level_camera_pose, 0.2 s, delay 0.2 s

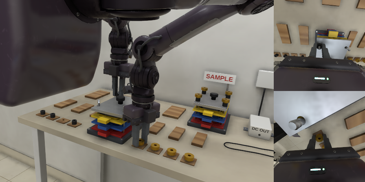R 29 336 610, 0 100 0, 76 0 65, 25. L -59 245 809, 0 100 0, 89 0 -46, 17. Base. Camera 354, 2 28 96, 100 -6 0
R507584402500600500576500565025 L485561452500600500589500454017 B500500500

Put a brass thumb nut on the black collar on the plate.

R507584402500600500576500565000 L485561452500600500588500452033
